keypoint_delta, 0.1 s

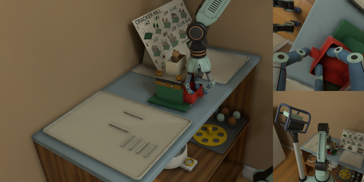R 189 653 1056, 2 100 -1, -82 2 57, 40, tips 0 -29 147, 23 14 146, -23 14 146. Base. Camera 713, -5 52 86, 100 9 0

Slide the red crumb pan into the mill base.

R510495494485504510478493515t500501500i501500501m499500501 B500500500
